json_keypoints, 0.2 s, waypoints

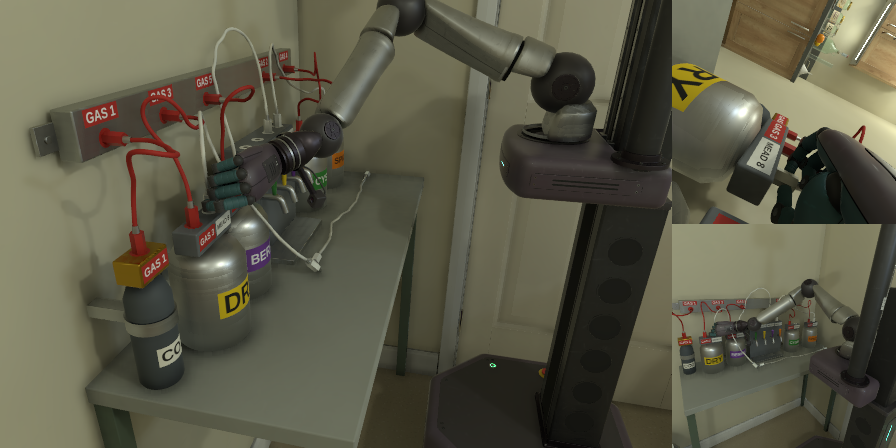R 624 440 222, 91 33 -26, -34 94 1, 1, tips 17 37 105, 18 61 107, 6 46 63, -10 44 56, -22 42 51. Base. Camera 251 1084 508, 22 -88 -41, -97 -24 0
{"arm": {"points": [515.3, 400.7, 253.0, 627.9, 430.4, 222.2, 620.8, 450.1, 222.3], "thumb": [17.0, 37.5, 104.6], "index": [18.0, 61.2, 106.9], "middle": [6.4, 45.6, 62.6], "ring": [-9.8, 43.7, 55.9], "little": [-22.2, 41.7, 50.8]}, "base": [0.0, 0.0, 0.000]}

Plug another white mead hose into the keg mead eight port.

{"arm": {"points": [514.9, 399.4, 249.2, 627.3, 429.4, 218.1, 620.5, 448.2, 218.0], "thumb": [20.0, 54.5, 94.6], "index": [22.1, 41.2, 95.9], "middle": [6.4, 45.6, 61.6], "ring": [-10.8, 43.7, 54.9], "little": [-22.2, 42.7, 49.8]}}
